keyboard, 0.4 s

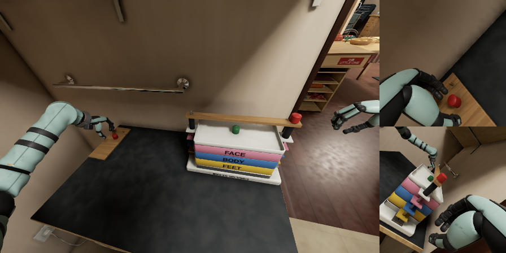R 419 288 301, -32 94 13, -84 -34 42, 14, tips 13 26 105, 18 53 105, 3 53 105. L -412 414 478, 1 100 -1, -24 -1 -97, 38, tips 13 -14 105, 18 -64 105, 3 -65 106. Base. Head 14 24. Camera 485, -4 64 77, 100 7 0

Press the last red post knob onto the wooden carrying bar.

L> a2 f23 w22
